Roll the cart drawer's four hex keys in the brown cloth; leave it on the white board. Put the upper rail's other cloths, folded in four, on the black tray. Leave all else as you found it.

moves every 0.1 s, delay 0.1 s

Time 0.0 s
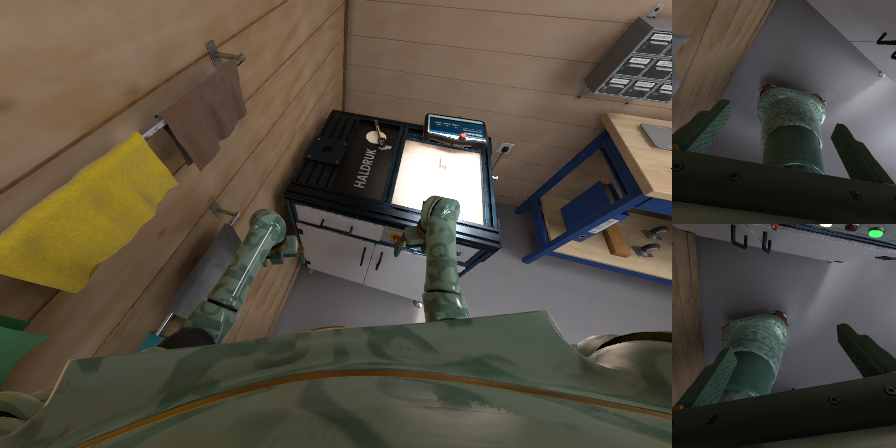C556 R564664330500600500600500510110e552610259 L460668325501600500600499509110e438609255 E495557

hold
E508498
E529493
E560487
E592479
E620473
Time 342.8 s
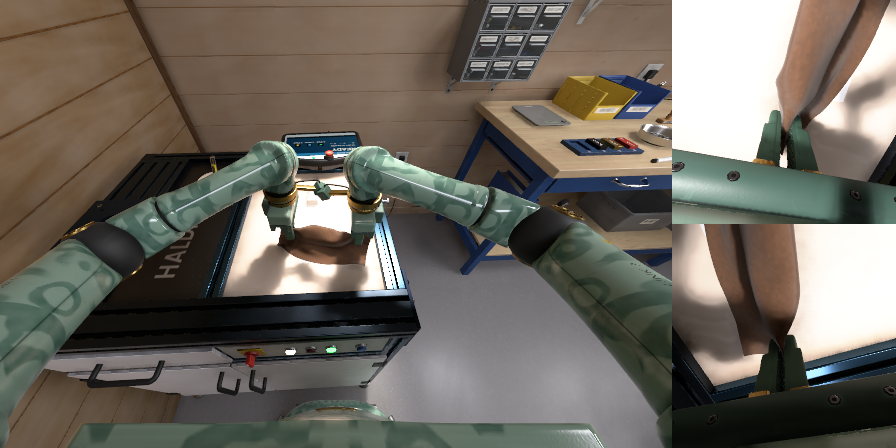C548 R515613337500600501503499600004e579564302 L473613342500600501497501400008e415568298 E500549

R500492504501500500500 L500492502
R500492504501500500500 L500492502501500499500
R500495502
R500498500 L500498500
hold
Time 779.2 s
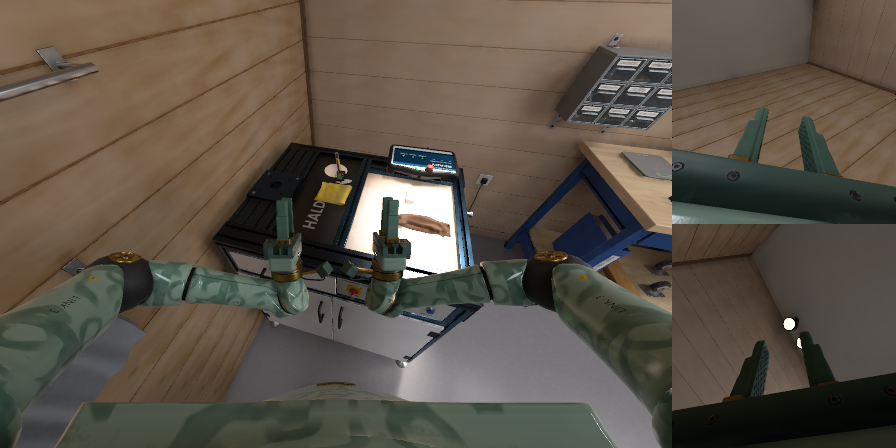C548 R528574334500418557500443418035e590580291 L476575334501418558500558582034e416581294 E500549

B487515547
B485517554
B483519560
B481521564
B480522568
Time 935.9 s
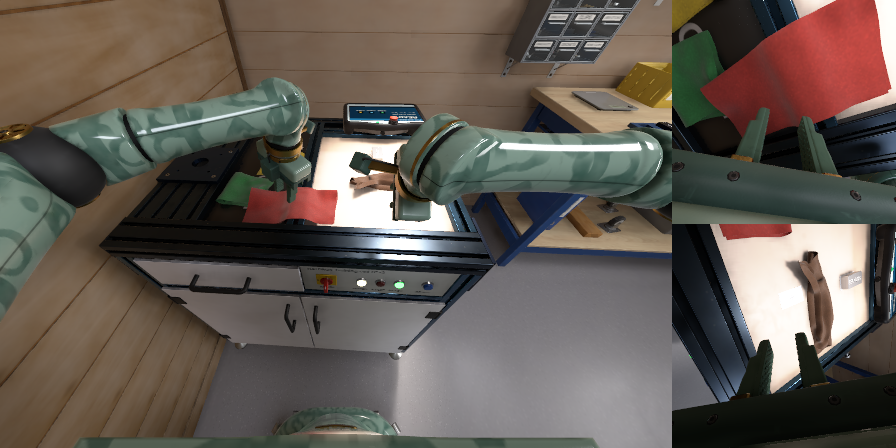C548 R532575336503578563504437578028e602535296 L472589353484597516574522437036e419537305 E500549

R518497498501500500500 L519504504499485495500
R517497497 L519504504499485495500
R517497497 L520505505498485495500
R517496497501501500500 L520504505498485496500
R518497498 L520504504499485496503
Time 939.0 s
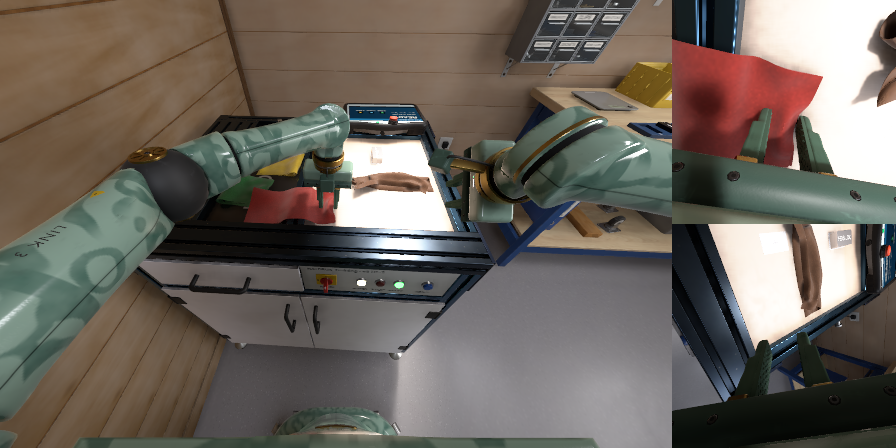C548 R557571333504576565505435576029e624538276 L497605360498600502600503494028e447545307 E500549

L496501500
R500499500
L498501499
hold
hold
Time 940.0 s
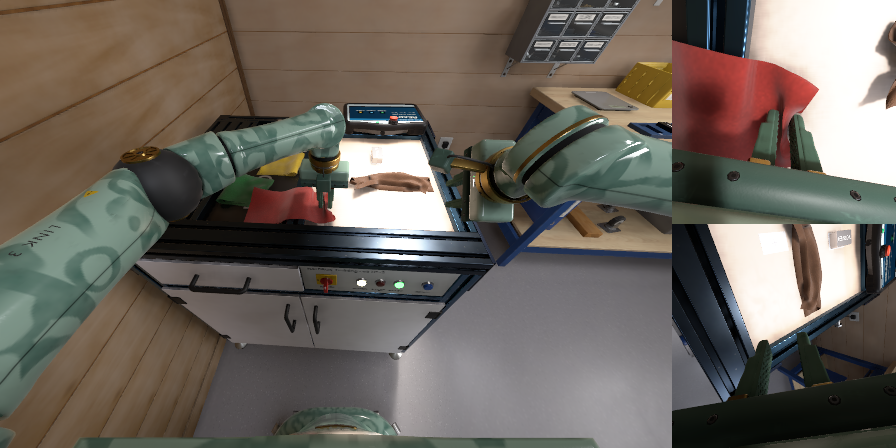C548 R557571333504576565505435576029e624538276 L495605360498600502600502494009e445545307 E500549

L497501500500500500497
L496501499
L496501499
L496501500
L497501500
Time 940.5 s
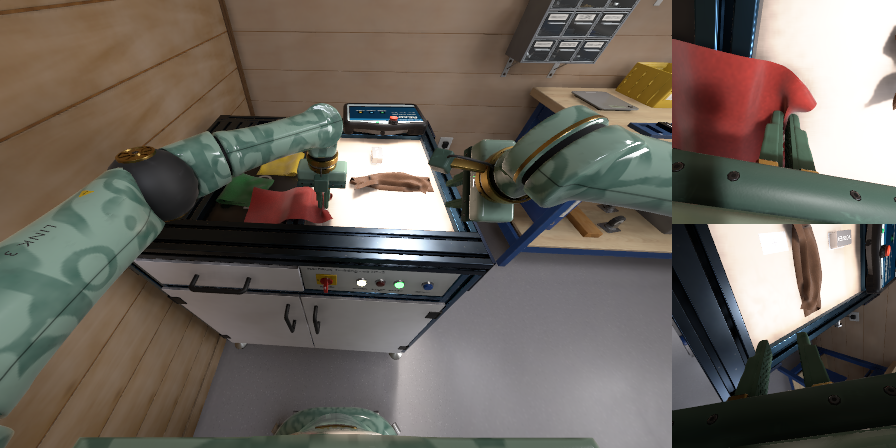C548 R557571333504576565505435576029e624538276 L493604360498600502600503494004e443545307 E500549

L498501500
hold
hold
L499497500
L498493500
L498490499
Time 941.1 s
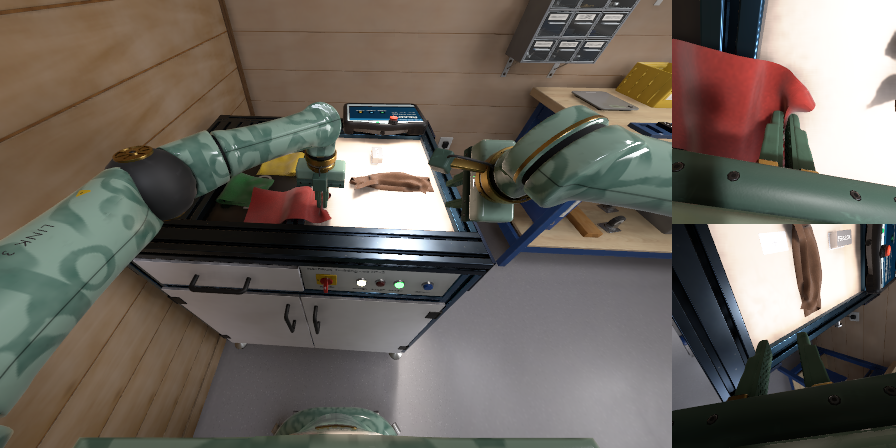C548 R557571333504576565505435576029e624538276 L492604360497600502600503494004e443544307 E500549

L499489499
L499489500500500499500
L498490500
L494489499500500498500
L489487499500499496500
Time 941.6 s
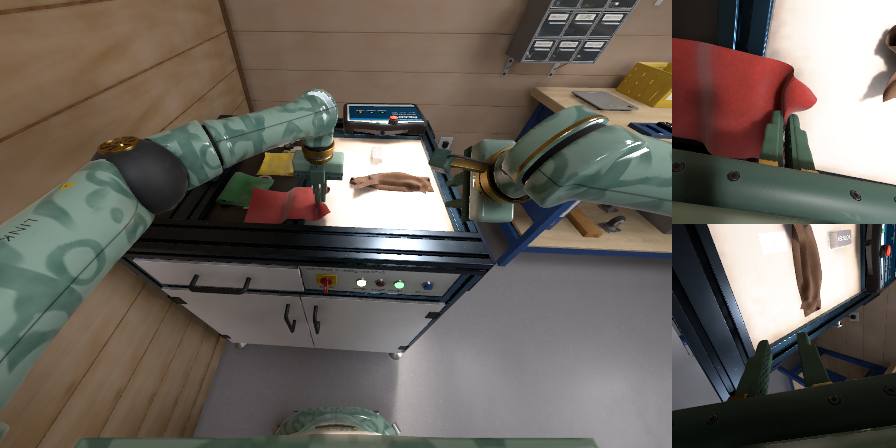C548 R557571333504576565505435576029e624538276 L491598360499600502600501494004e441542308 E500549

L487486499500499495500
L487486499499500494500
L488486500499500494500
L487487500500499495500
L486490499500499495500
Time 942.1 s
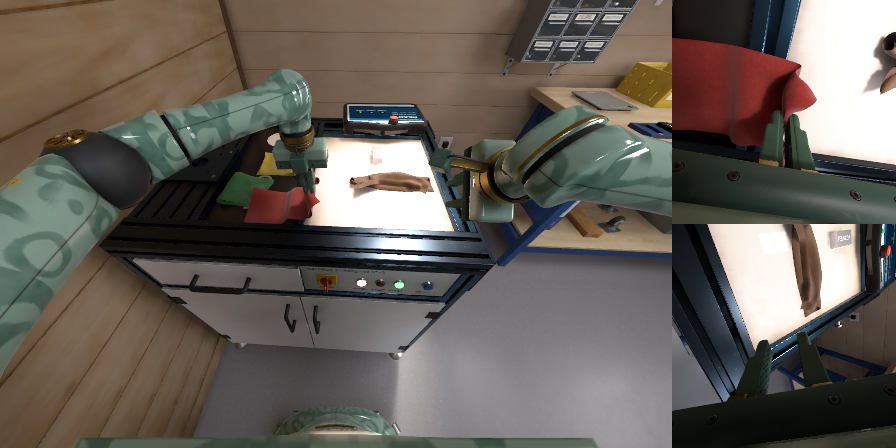C548 R557571333504576565505435576029e624538276 L484591360509600502600491495004e430539307 E500549

L486492499499500495500
L486494499499500495500
L486494500500499495500
L486493500500499495500
L486493499500499495500
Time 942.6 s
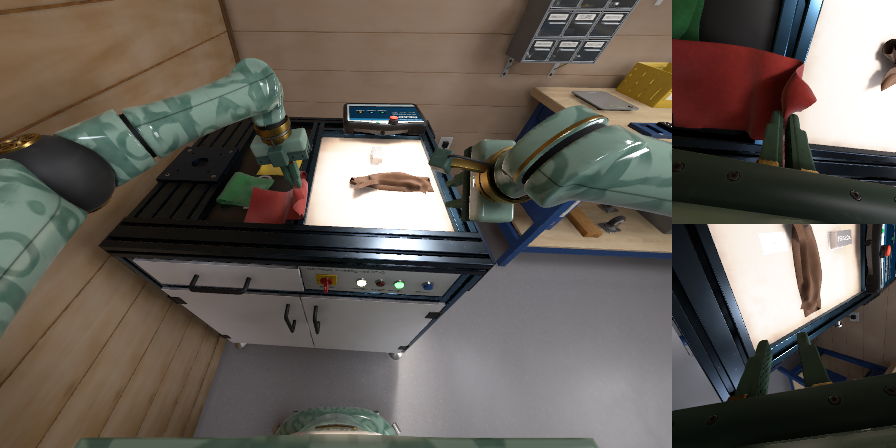C548 R557571333504576565505435576029e624538276 L477587360518598502598482496004e420539305 E500549

L486494499500500495500
L486494499499500495500
L485498499499500494500
L485502499500500493500
L485504499500500493500
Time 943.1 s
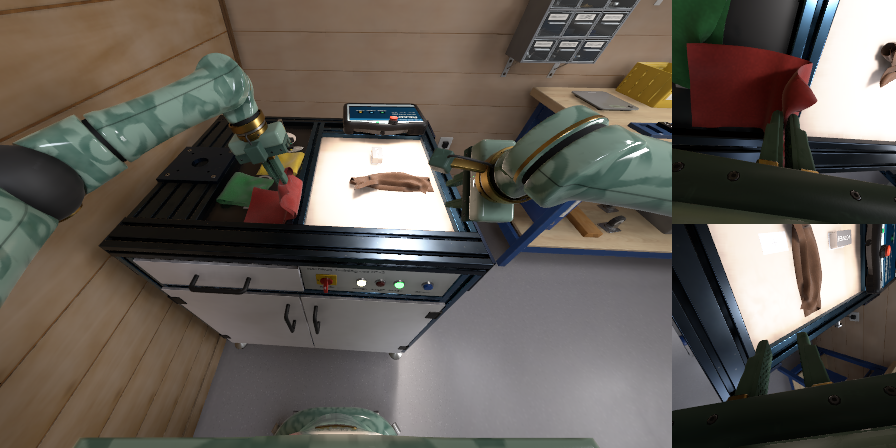C548 R557571333504576565505435576029e624538276 L469585360529596501596471497004e410540302 E500549

L484503500500500493500
L484503499500500493500
L485503499500500494500
L488506499500500494500
L491508500500500494500
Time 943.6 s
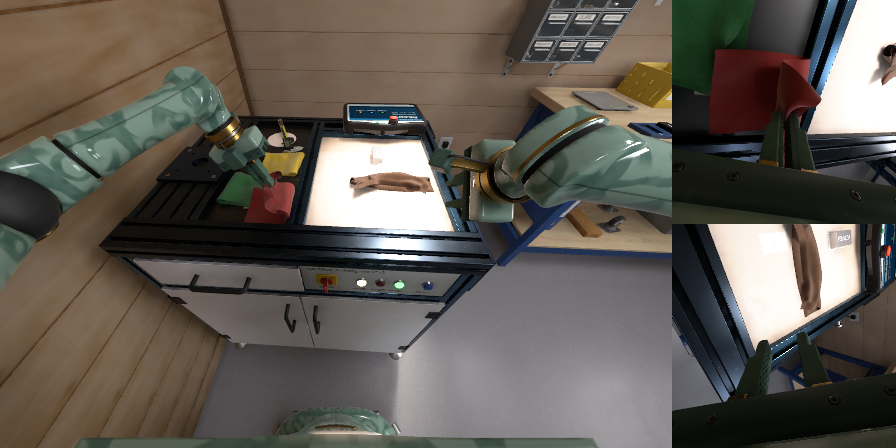C548 R557571333504576565505435576029e624538276 L460587360541591501591459497004e402545297 E500549

L491509500499500494500
L492509499500500494500
L491509499500500494495
L492508500500500494500
L495505500
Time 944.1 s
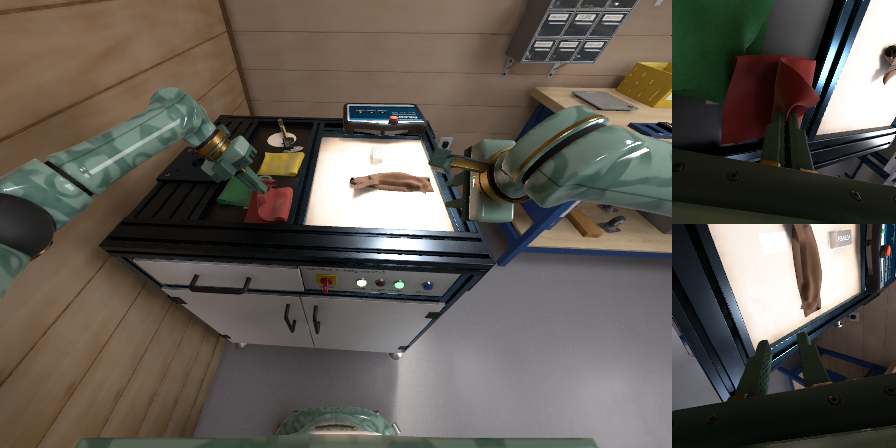C548 R557571333504576565505435576029e624538276 L456592360551586501586449497003e398550294 E500549

hold
hold
hold
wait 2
L498505499500500497500
L496510499500500495500
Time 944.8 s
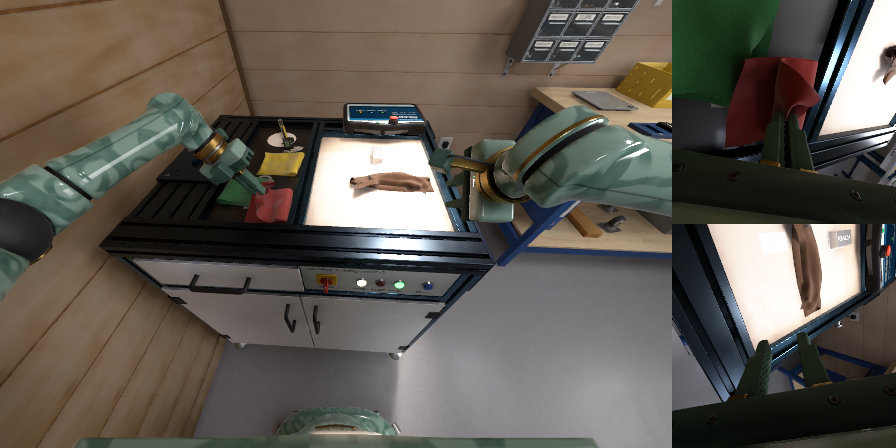C548 R557571333504576565505435576029e624538276 L455593360553585501585447497003e397552293 E500549

L494512499500500494500
L494511499500500494500
L497509499500500496500
L499508500500500497500
L500507500
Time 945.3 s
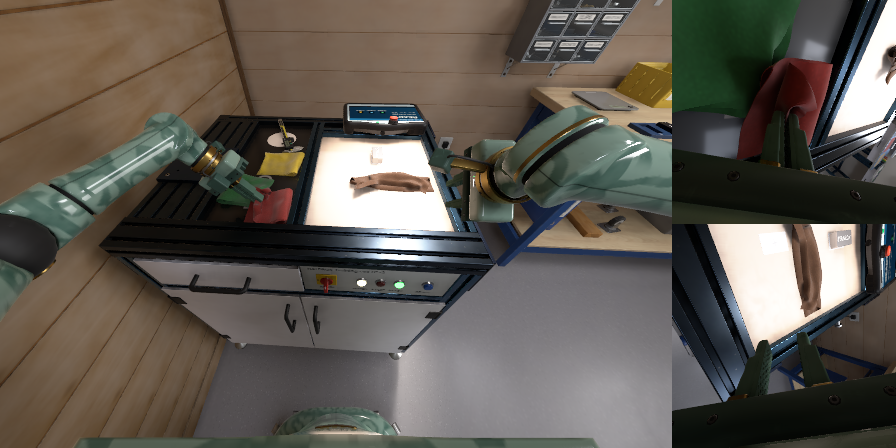C548 R557571333504576565505435576029e624538276 L452599360561579500579439497003e396557291 E500549

L500506499500500498500
hold
hold
L500500500
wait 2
L500500500500500504500
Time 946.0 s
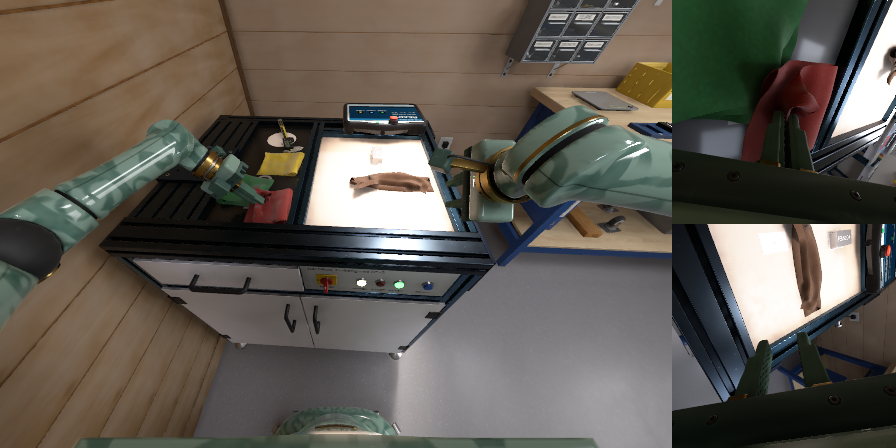C548 R557571333504576565505435576029e624538276 L452601360563578500578437497003e396559290 E500549

L500501500500500508500
L501501499500500510500
L501501499500500511510
L499502500501500512504
L498502500501500512504
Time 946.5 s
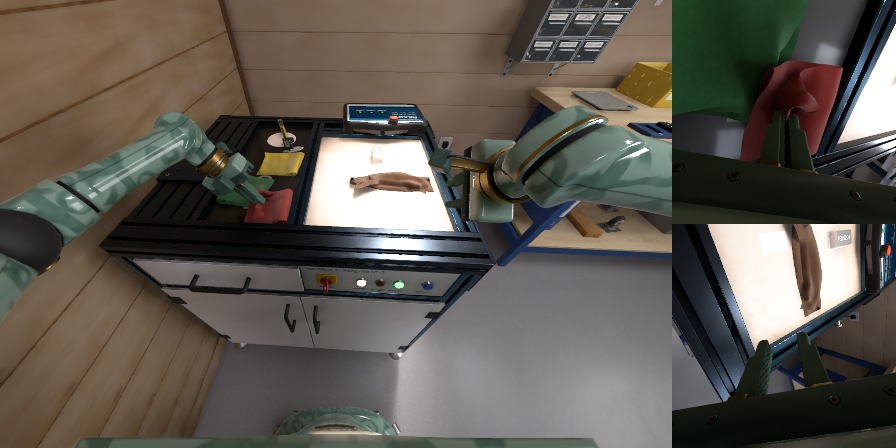C548 R557571333504576565505435576029e624538276 L453602360551586500586449497006e397556292 E500549

L498500500500500512500
L498501499500500512504
L499501499500500512500
L498500500500500512508
L497500500500500513500
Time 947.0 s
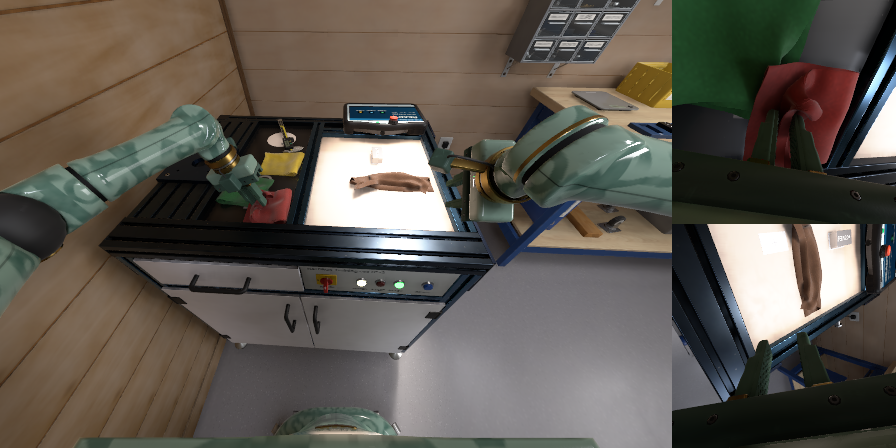C548 R557571333504576565505435576029e624538276 L452603360530595501595470497014e400552295 E500549

L496499500501499514508
L495499500501499514500
L496499499500500513508
L496500499500500513500
L496499500500500513500
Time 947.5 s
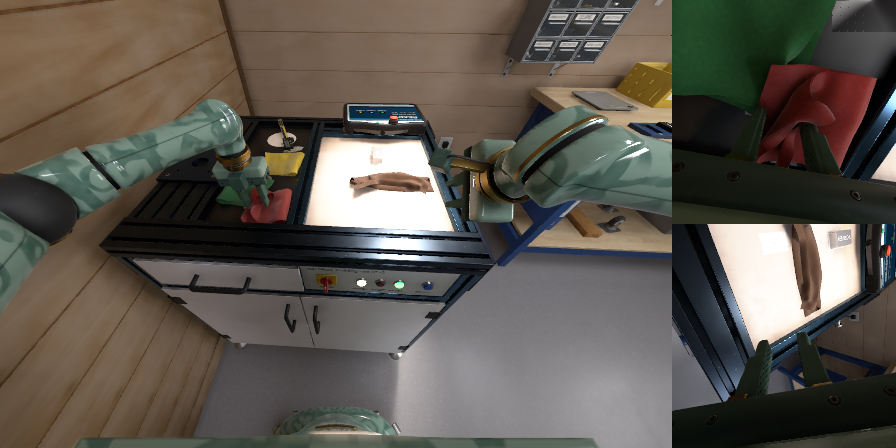C548 R557571333504576565505435576029e624538276 L449603360505600502600495498038e405547299 E500549

L497499500500500508500
hold
hold
hold
hold
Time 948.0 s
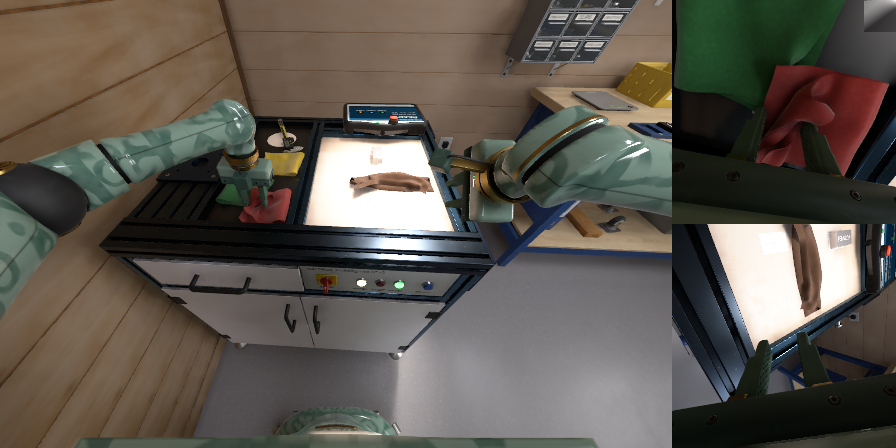C548 R557571333504576565505435576029e624538276 L448603360493600502600507498038e409545301 E500549

hold
L500500499
hold
L500500499
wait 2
L500494500500501500500
L500488500500502500500
L501485500500502499500
